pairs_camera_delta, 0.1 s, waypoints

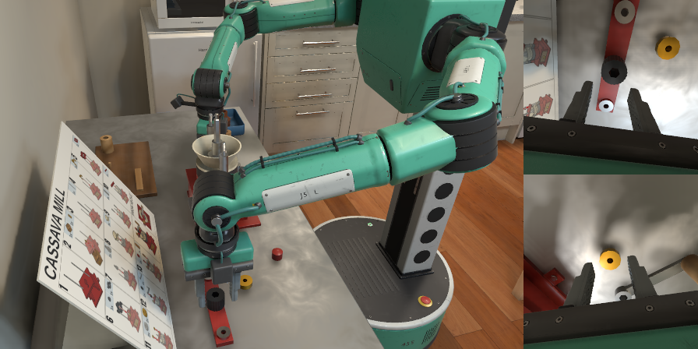R -141 -52 1189, -5 83 55, 10 -55 83, 43. L -77 212 761, -5 83 55, 96 -12 27, 46. Camera 655, 5 -83 -55

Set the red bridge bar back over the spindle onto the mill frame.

R: position x=+1 y=+0 z=+0 rotation rx=+0.0 ry=-0.4 rz=-0.3 | L: position x=+0 y=+22 z=+15
